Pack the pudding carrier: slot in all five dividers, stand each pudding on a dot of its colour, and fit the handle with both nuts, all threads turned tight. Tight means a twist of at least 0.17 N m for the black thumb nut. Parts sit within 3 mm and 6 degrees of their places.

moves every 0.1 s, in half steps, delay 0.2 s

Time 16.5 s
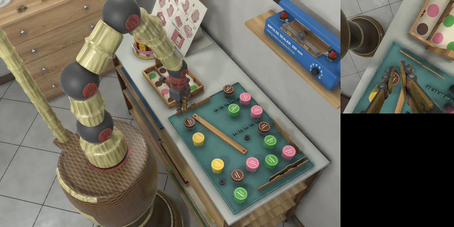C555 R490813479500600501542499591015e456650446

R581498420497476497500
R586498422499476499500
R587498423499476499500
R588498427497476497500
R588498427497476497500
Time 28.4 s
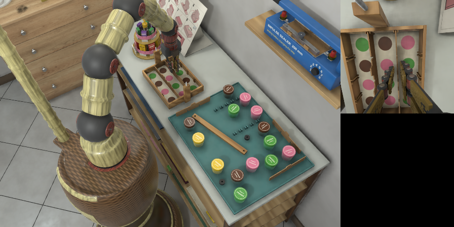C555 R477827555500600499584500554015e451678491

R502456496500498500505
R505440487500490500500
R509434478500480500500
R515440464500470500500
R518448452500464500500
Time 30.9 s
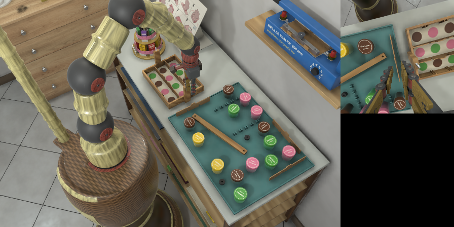C555 R501806501500600500463500593020e457652454

R499516499500490500500
hold
hold
hold
R500496497
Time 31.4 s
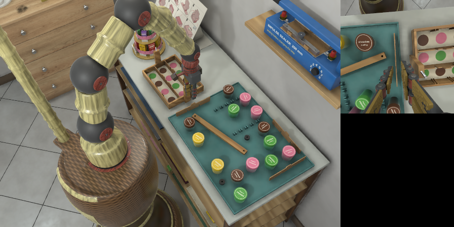C555 R501812501500600500452500588020e460656457

R500500497
R500514494
R499532490
R500550489
R500558492
R499556496
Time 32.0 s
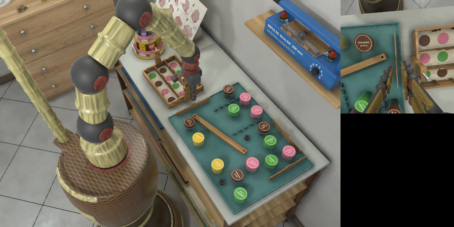C555 R501816500500600500452500588020e462658458

R497546497
R499532499
R499522496
R499510496
hold
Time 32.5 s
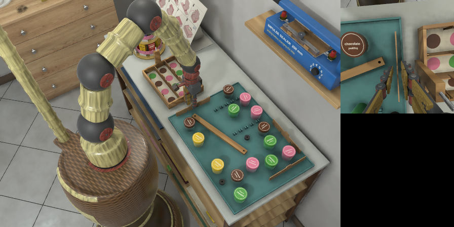C555 R501830499500600500452500588020e468668464

R500496500
R500496500501498499480
hold
R500496497500500500500
hold
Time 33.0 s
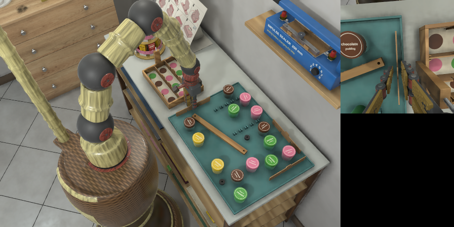C555 R501831499500600500452500588020e468668464

R499498499
hold
hold
hold
hold
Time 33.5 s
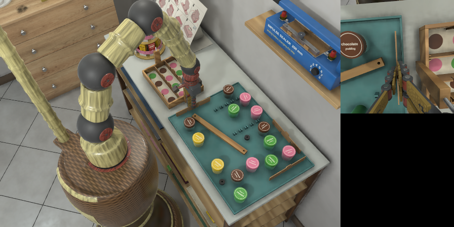C555 R501831499500600500452500588002e468668464

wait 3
R499498499
hold
hold
R499478499
R499456499
R499430499
R496416498
R496402507500498500500
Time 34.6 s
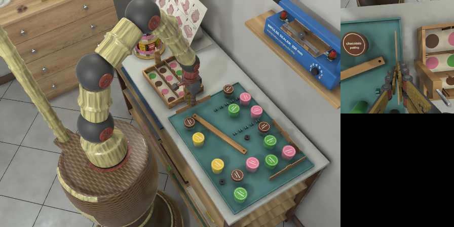C555 R501825499500600500452500588002e466665462

R493396513
R487394521499498501500
R479398531499498501500
R469414552499498501500
R459436567499498501500
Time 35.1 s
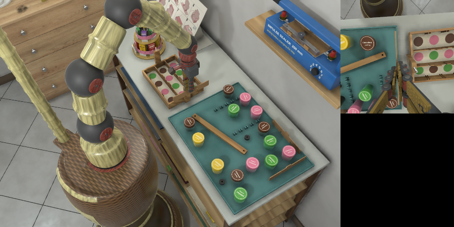C555 R499800502501600500451500587002e455651453

R451468582499496501500
R448496588
R447522586501498501500
R448536585
R450544581504498502500
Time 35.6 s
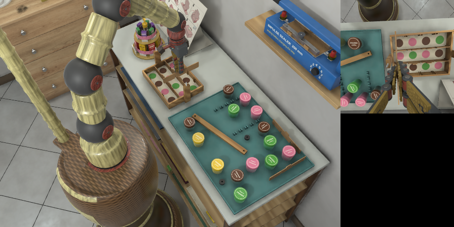C555 R487791522501600498449502586002e447648457

R451546579
R451548577503498500500
R453548575503498500500
R459546567503498500500
R466544557503498500500
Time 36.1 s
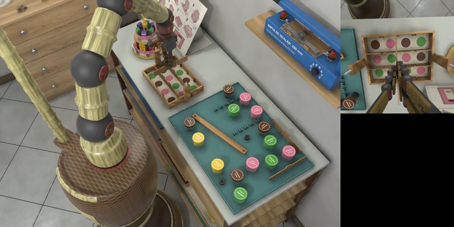C555 R474803544501600499448501585002e445658474

R473542545
R481540532501498501500
R488534517
R496526507
R499514501
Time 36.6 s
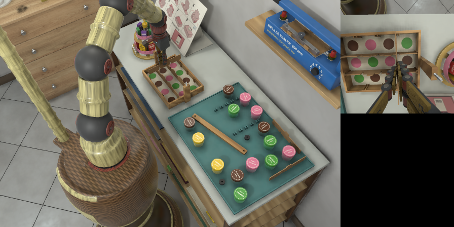C555 R466815557500600499446501584002e443668486

R500502497
hold
hold
hold
hold
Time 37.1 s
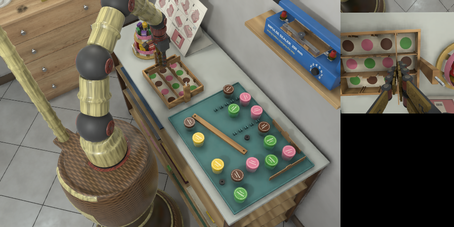C555 R465818557500600500446500584002e443671489

hold
Re504500510
R502496496
hold
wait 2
R500510497
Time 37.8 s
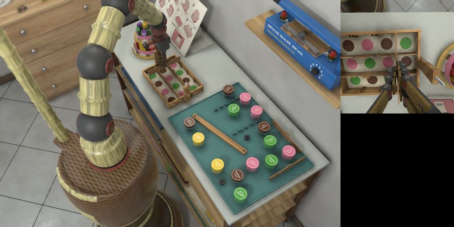C555 R465818557500600499446500584002e443671489

R500522497
R500530494
R500530497
R500530497
R500530497
R500524497
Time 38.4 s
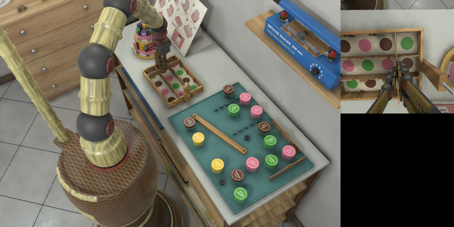C555 R465824557500600499446501584002e444675491

R500520497
R500510497
hold
hold
hold
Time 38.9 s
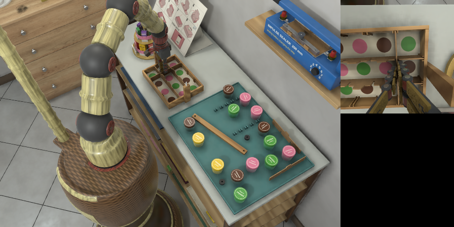C555 R465831557500600499446501584002e445679494

hold
R500498497501500499510
R500498497501500499509
hold
hold
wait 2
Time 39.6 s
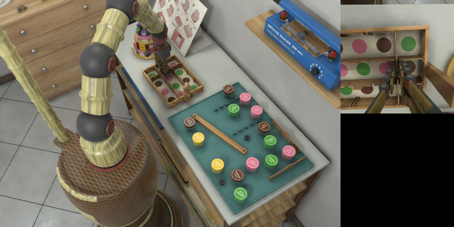C555 R465831557500600500446500584015e445679494

R502490496
R502472496
R506454494500500500505
R519440485
R539440468
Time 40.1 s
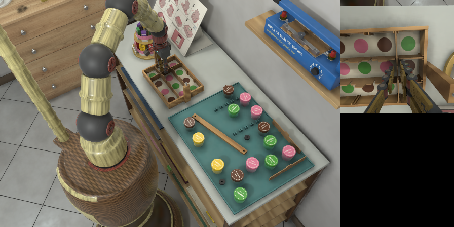C555 R466828557501600500446500584015e444677493

R566452451
R582468438
R591482433
R589486432
R587488429
